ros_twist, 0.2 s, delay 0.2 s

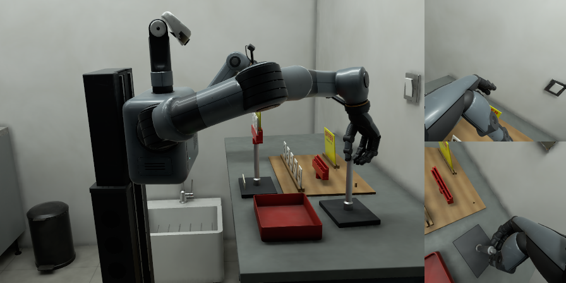R 594 -48 1028, -33 -18 -92, 82 43 -38, 17, tips 13 30 123, 25 64 125, 6 62 124, -14 57 121. L 444 391 1186, 59 -59 -55, -71 -71 1, 96, tips 17 13 122, 29 -106 124, 6 -107 125, -18 -107 121. Base. Camera 325 -1173 1384, -11 96 -26, 99 10 -5

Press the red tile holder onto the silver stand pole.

right_twist: {linear: {x: 0.051, y: 0.224, z: -0.064}, angular: {x: 0.41, y: -0.48, z: -0.21}}
right_gripper: {position: 0.047}
right_thumb: {thumb_x: 0.005, thumb_y: 0.004, thumb_z: -0.001}
right_index: {index_x: 0.000, index_y: 0.000, index_z: 0.000}
right_middle: {middle_x: 0.000, middle_y: 0.000, middle_z: 0.000}
right_ring: {ring_x: 0.000, ring_y: 0.005, ring_z: 0.001}
left_twist: {linear: {x: 0.000, y: 0.000, z: 0.000}, angular: {x: 0.00, y: 0.00, z: 0.00}}
left_gripper: {position: 0.096}
left_thumb: {thumb_x: 0.000, thumb_y: 0.000, thumb_z: 0.000}
left_index: {index_x: 0.000, index_y: 0.000, index_z: 0.000}
left_middle: {middle_x: 0.000, middle_y: 0.000, middle_z: 0.000}
left_ring: {ring_x: 0.000, ring_y: 0.000, ring_z: 0.000}
cmd_vel: {linear: {x: 0.000, y: 0.000}, angular: {z: 0.00}}
